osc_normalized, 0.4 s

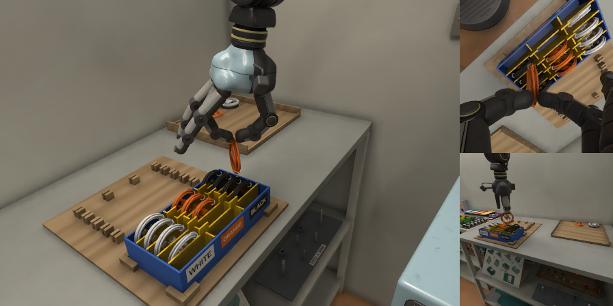R 529 70 1053, 12 14 -98, 57 80 19, 4, tips 0 -16 158, 30 101 174, 0 12 160, -30 94 176. Base. Camera 136 476 1339, 62 -62 -49, -73 -68 -5

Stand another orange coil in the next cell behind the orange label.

[-0.084, 0.242, 0.016, 0.024, -0.017, -0.466, 1.00, 0.000, 0.000, 0.000, 0.000, -0.024, 0.009, 0.000, 0.000, 0.000, 0.000, 0.000, 0.000, 0.000, 0.000, 0.000]
